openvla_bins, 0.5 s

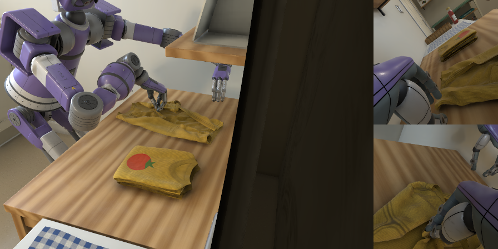R -123 -74 1269, -2 87 49, 97 -11 23, 0, tips 13 46 124, 22 49 125, 1 51 126, -13 47 121. L 118 -108 1245, -9 98 16, 16 -15 98, 25, tips 15 -27 124, 21 -66 125, 4 -66 125, -13 -67 121. Base. Camera 592, 3 -87 -49

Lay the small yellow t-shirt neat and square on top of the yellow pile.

132 126 131 128 121 127 0 128 128 128 128 128 128 128 128 128 128 128 128 128 128 128 128 128 128 65 128 128 128 128 128 128 128 128 128 128 128 128 128 128 128
